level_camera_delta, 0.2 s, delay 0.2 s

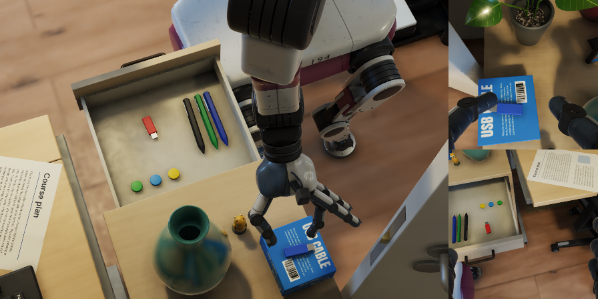R -320 1066 876, 11 64 -76, -98 -4 -18, 126, tips 0 -75 145, 23 74 147, 0 74 147, -23 74 147. L 129 1179 365, 14 77 -63, -98 0 -22, 50, tips 0 34 145, 23 -103 129, 0 -33 146, -23 -103 129. Camera 1443, 1 92 40, 100 -2 0

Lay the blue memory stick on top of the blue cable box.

done
